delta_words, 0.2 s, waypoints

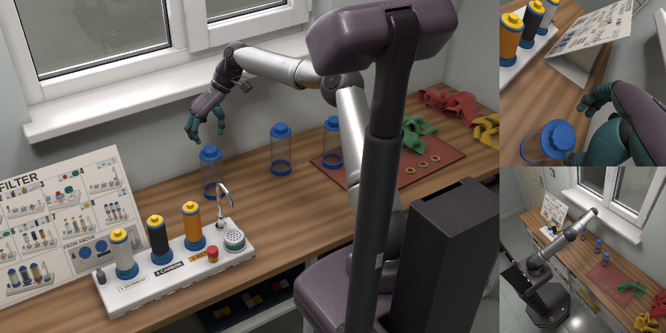R -151 851 1264, 0 100 0, -88 0 -47, 56, tips 15 11 124, 24 82 125, 7 82 125, -10 40 66, -21 39 59. Base. Camera 1868, -2 61 79, 100 4 0

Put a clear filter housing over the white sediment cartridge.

R down 50 tipaway 0 close 1t500500500i500500500m500500499r500500499l501499499 B500500500
